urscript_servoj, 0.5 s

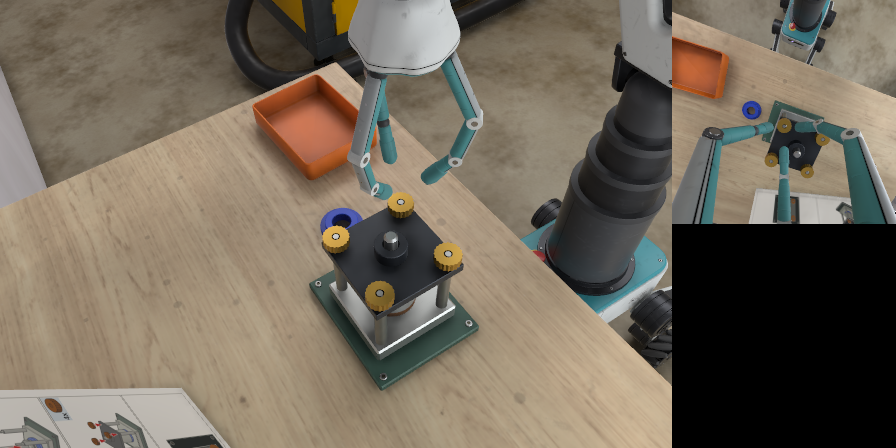R joints 137 13 -120 84 -49 79 156, 525 54 173, 0 0 -100, 17 99 -1, 38, tips 0 -25 200, 22 13 199, -22 13 200. Torso joints 253. Camera 750 373 594, -26 -56 -79, -86 51 -8
servoj([2.3955, 0.2210, -2.0970, 1.4631, -0.8468, 1.3821, 2.7222])
rq_move(199)
set_thumb([0.000, -0.025, 0.200])
set_index([0.022, 0.013, 0.199])
set_middle([-0.022, 0.013, 0.200])
set_torso([0.253])

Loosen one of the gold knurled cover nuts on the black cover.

servoj([2.3878, 0.2184, -2.1047, 1.4702, -0.8526, 1.3622, 2.7493])
set_thumb([0.000, -0.026, 0.200])
